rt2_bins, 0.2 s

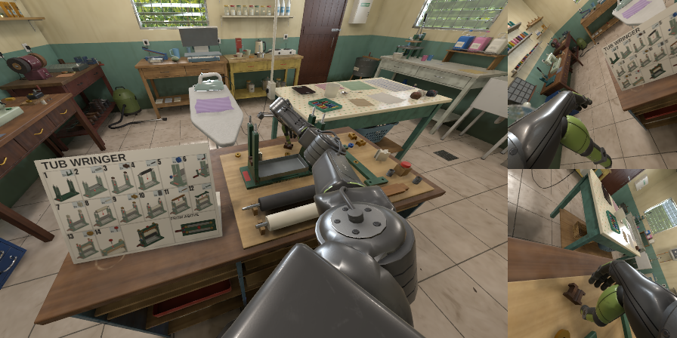R 453 -730 66, -29 -10 -95, 32 -95 0, 44, tips 15 17 124, 21 76 126, 4 77 125, -12 77 121, -28 78 109. L 352 325 345, 1 0 -100, -97 26 -1, 96, tips 15 12 123, 21 -106 124, 4 -106 125, -13 -107 122, -28 -104 102. Base. Head -47 42. Camera 79 -62 530, 51 -54 -67, -73 -69 0

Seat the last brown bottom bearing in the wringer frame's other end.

0 129 129 117 128 128 128 138 128 128 128 128 128 128 128 128 128 128 128 128 128 128 128 128 128 128 128 128 128 0 128 128 128 128 128 128 128 128 128 128 128 128 128 128 128 128 128 128 128 128
